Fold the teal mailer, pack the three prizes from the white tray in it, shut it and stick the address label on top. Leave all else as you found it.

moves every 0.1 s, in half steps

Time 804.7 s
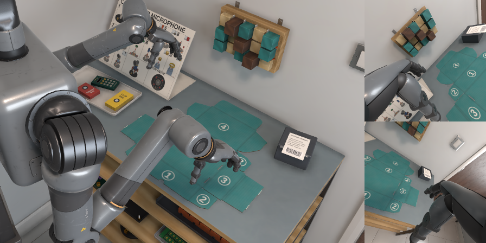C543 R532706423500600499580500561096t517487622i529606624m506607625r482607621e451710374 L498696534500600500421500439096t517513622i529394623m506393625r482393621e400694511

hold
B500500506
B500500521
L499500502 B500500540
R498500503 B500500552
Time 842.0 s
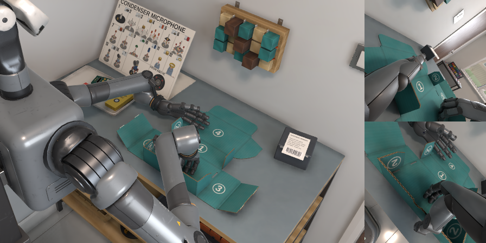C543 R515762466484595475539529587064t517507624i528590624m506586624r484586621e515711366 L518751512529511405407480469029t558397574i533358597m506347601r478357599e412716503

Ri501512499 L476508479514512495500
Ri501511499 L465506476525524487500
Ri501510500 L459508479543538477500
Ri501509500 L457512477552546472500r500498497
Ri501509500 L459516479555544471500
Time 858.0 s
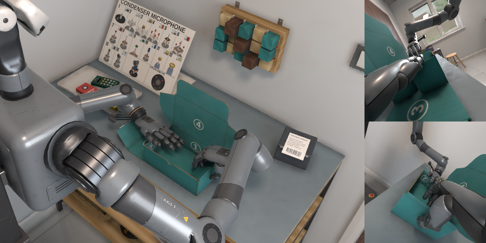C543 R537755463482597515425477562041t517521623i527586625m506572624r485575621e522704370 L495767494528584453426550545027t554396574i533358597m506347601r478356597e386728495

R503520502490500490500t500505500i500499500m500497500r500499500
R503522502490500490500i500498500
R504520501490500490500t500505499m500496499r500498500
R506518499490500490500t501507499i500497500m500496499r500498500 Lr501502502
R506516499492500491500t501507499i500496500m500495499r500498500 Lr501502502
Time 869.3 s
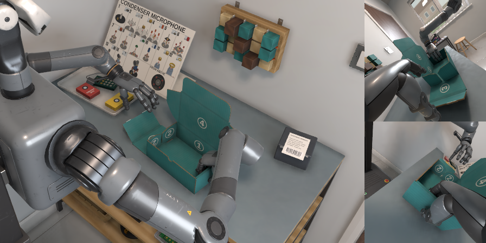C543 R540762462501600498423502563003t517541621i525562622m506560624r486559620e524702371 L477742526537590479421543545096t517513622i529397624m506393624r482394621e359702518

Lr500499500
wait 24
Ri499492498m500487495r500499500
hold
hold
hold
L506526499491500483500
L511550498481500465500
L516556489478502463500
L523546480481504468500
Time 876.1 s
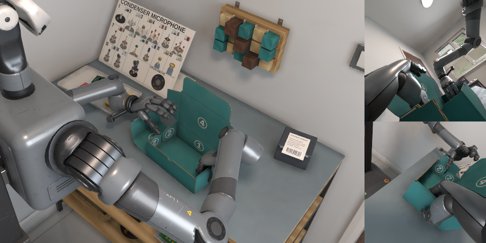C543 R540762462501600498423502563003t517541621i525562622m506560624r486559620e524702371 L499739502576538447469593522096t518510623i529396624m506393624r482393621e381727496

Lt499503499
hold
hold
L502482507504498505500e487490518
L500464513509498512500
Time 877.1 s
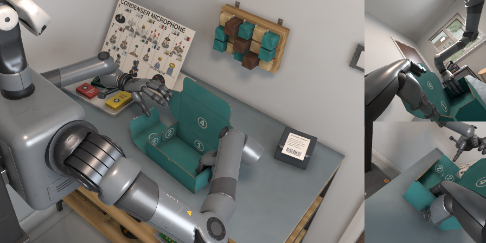C543 R540762462501600498423502563003t517541621i525562622m506560624r486559620e524702371 L491729513567560457449580533096t517513622i529396624m506393624r482393621e368717508

L450512555515496524500e462454534
L459538547511496521500
L468562539508498516500
L480572523504498508500
L492566511
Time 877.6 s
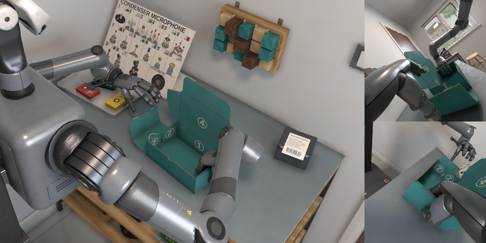C543 R540762462501600498423502563003t517541621i525562622m506560624r486559620e524702371 L481741525557574465436567538096t517513622i529396624m506393624r482393621e362711512

L498538503
L502514501
L502502501
hold
hold
hold
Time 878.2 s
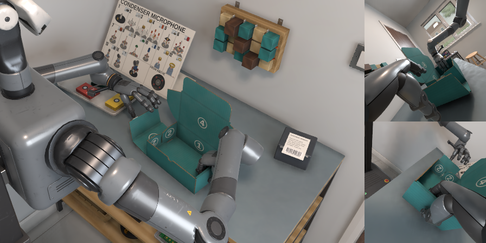C543 R540762462501600498423502563003t517541621i525562622m506560624r486559620e524702371 L480746525557574465436567538096t517513622i529396624m506393624r482393621e363713510

hold
L502498501
hold
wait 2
Rm500486494r500499500 L512528481496502492500
L522550464491502486500
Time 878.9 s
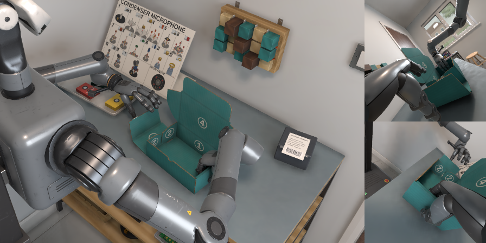C543 R540762462501600498423502563003t517541621i525562622m506560624r486559620e524702371 L481747524559573464438569538096t517513622i529396624m506393624r482393621e364715509

L529544459489504484500
Rt504526486r500500501 L531524466492504487500e531522483
L528510473496502492500
Rr500502501 L520500480
Rr500503501 L514486485498500499500
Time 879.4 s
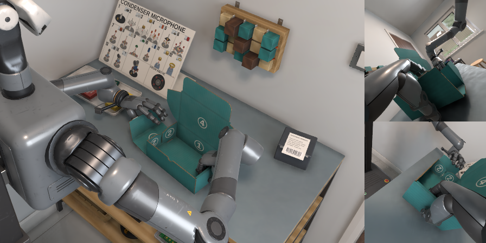C543 R540762462501600498423502563003t516541621i525562622m506560624r486560621e524702371 L489753515564564459446576535096t517513622i529396624m506393624r482393621e371721504

L513472490
Rr500501499 L513458490498500496500
L516450485
Rr500497499 L520450480496500495500
Rr500496499 L527454475495500494500t500498501
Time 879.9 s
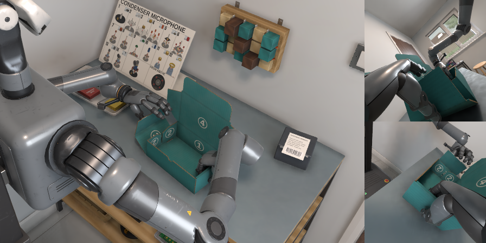C543 R540762462501600498423502563003t516541621i525562622m506560624r486561620e524702371 L492742511566562458448579534096t517515621i529396624m506393624r482393621e370720505

L530460470495500494500e510500503
L531468469496500495500
Rt505526486r500501500 L534476468496500495500t501496501
L530486470496500495500
L516494485t501496501
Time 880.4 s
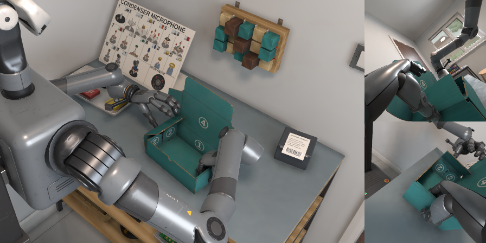C543 R540762461501600499423502563003t516541621i525562622m506559624r486560620e524702371 L500734502569557455452582531096t517513621i529396624m506393624r482393621e374721504

Rr500498499 L500500503500500500500
L479510524500500503500t501497501
L463520539504500505500
L456534545505500506500
L459544541504500505500e482494504
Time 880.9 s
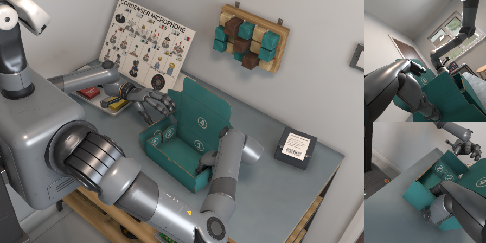C543 R540762462501600499423502563003t517541621i525562622m506559624r486559620e524702371 L494738509567560457450580533096t517511622i529396624m506393624r482393621e371720505

L470554533502500504500t500501500e493498500
L481558521e504506495
L495544506t500502499
L505524496498500499500
L516500485496500495500
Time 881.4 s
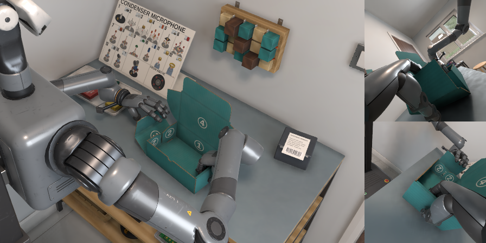C543 R540762462501600498423502563003t517541621i525562622m506560624r486559620e524702371 L490749513567561457449579533096t517512622i529396624m506393624r482393621e371721504

L521480479494500491500
L523462477492500487500
L520456477489500484500
L520466477486502482500
L520478477487504480500
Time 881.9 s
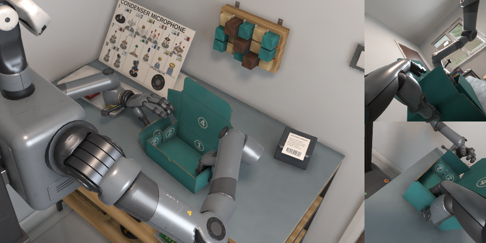C543 R540762462501600498423502563003t517541621i525562622m506560624r486559620e524702371 L496740506573548452460588526096t517513621i529395624m506393624r482393621e375725499

L521490479491504483500
L519496482492504487500t500499500
L511498488493502492500
L505502496t500498500
Lt500496501
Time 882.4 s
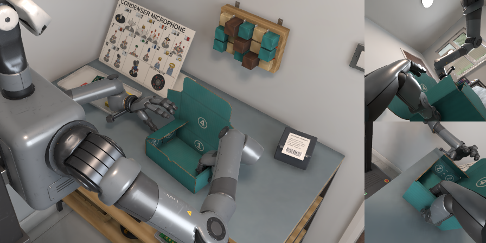C543 R540762462501600498423502563003t517541621i525562622m506560624r486559620e524702371 L499738502576537447469593521096t517513621i529395624m506393624r482393621e380727496

Lt500495502
Lt500494502
Lt500494502
hold
Lt500496501
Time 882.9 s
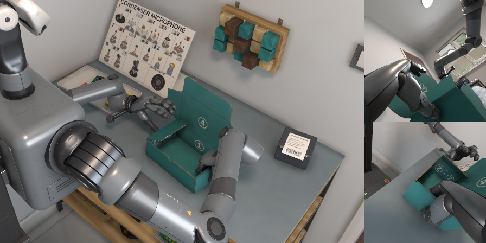C543 R540762462501600498423502563003t517541621i525562622m506559624r486559620e524702371 L499739502576537447469593521096t517509623i529395624m506393624r482393621e380727496

hold
hold
Lt500499499
Lt500500499
hold
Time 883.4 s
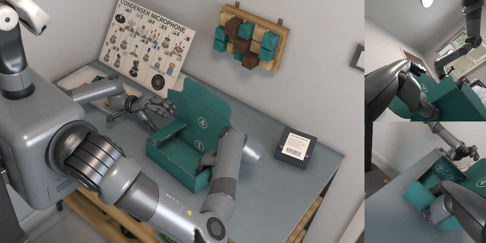C543 R540762462501600498423502563003t517541621i525562622m506560624r486559620e524702371 L499739502576538447469593521096t517509622i529395624m506393624r482393621e380727496

hold
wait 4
L502506501502502501500t500493503i500502500m500502500r500502500
L502510501t500484503i499507501m500508500r501507500
L499512502500502503500t500482502i499511500m500512500r501512500
L500512500500502503500t500487500i499509499m500512500r501512500
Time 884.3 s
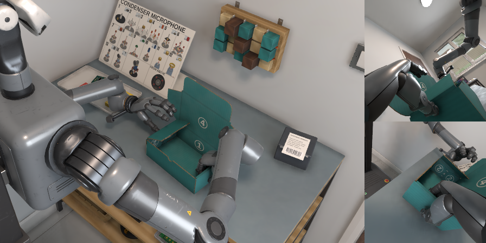C543 R540762462501600498423502563003t517541621i525562622m506559624r486559620e524702371 L499740503575539447468592522081t517499624i528404627m506400624r483400621e381727497

L503510500t500491499m500512500r501512500
L503508500500502500500t500490500i499506499m500512500r501512500
L503506500502502501500t500494500i499510500m500512500r501512500e506494509
L504506498502504501500t500494500i499512500m500511500r501510500
L504506498502504501500i500505500m500505500r500505500
